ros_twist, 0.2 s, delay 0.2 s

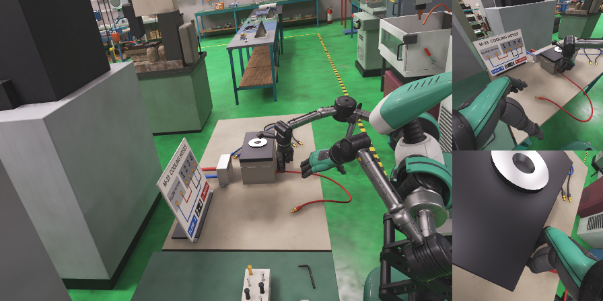R 609 -70 53, -4 34 -94, 22 -91 -34, 5, tips 12 36 124, 27 58 125, 6 54 126, -10 42 56, -22 42 51. L 366 248 265, -1 -50 -86, -100 4 -1, 96, tips 15 12 123, 21 -106 124, 4 -106 125, -13 -107 122, -28 -104 102. Base. Camera 208 1247 880, 40 -80 -45, -91 -38 -14

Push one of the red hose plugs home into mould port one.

right_twist: {linear: {x: 0.000, y: -0.002, z: 0.001}, angular: {x: 0.01, y: -0.03, z: 0.03}}
right_gripper: {position: 0.018}
right_thumb: {thumb_x: -0.015, thumb_y: -0.190, thumb_z: 0.070}
right_index: {index_x: 0.009, index_y: 0.100, index_z: 0.030}
right_middle: {middle_x: 0.005, middle_y: 0.127, middle_z: 0.040}
right_ring: {ring_x: 0.001, ring_y: -0.005, ring_z: 0.033}
right_little: {little_x: 0.005, little_y: -0.010, little_z: 0.020}
left_twist: {linear: {x: 0.000, y: 0.000, z: 0.000}, angular: {x: 0.00, y: 0.00, z: 0.00}}
left_gripper: {position: 0.096}
left_thumb: {thumb_x: 0.000, thumb_y: 0.000, thumb_z: 0.000}
left_index: {index_x: 0.000, index_y: 0.000, index_z: 0.000}
left_middle: {middle_x: 0.000, middle_y: 0.000, middle_z: 0.000}
left_ring: {ring_x: 0.000, ring_y: 0.000, ring_z: 0.000}
left_little: {little_x: 0.000, little_y: 0.000, little_z: 0.000}
cmd_vel: {linear: {x: 0.000, y: 0.000}, angular: {z: 0.00}}
